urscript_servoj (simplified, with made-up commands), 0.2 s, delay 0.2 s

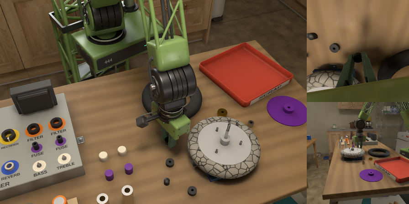R joints 13 32 121 0 27 -103, 693 -151 19, 0 0 -100, -100 2 0, 21. Torso joints 567. Base. Camera 1106 -507 769, -55 40 -73, 58 81 0
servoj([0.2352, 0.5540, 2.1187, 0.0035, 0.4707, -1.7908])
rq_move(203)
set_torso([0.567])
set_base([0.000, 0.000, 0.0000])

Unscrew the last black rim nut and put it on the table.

servoj([0.2367, 0.5749, 2.1278, 0.0023, 0.4421, -1.6125])
rq_move(178)
set_base([0.000, 0.000, -0.0003])
